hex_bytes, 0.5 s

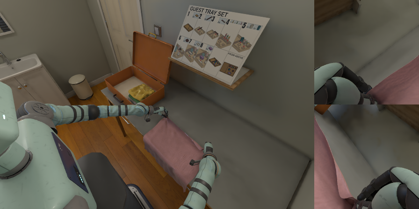R 227 795 391, 12 93 35, 32 -38 87, 0, tips 13 36 103, 17 47 106, 4 43 104. L 9 796 649, 50 87 -4, -79 43 -43, 0, tips 12 -33 106, 18 -43 106, 6 -42 106. Base. Camera 836, -5 72 69, 100 7 0

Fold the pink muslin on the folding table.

7FB801805800800800FFF8008008008008008008008008007F97FC805800800800FFF800800800800800800800800800E7E79C7F7
